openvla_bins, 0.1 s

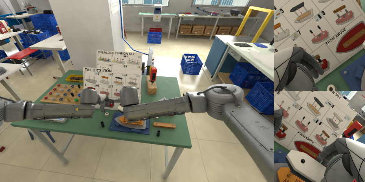R -33 109 725, 0 76 65, 14 -64 76, 44, tips 14 20 134, 26 81 136, 8 81 136, -11 46 60. L -211 116 814, -1 76 65, -13 64 -75, 37, tips 14 -24 134, 25 -78 135, 7 -78 135, -11 -43 71. Base. Head 8 40. Camera 693, 0 -76 -65

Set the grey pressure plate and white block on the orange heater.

128 128 128 128 128 128 73 128 128 128 128 128 128 128 128 128 128 128 128 128 136 135 128 128 128 93 128 128 128 128 128 128 128 128 128 128 128 128 128 128 128 128 128
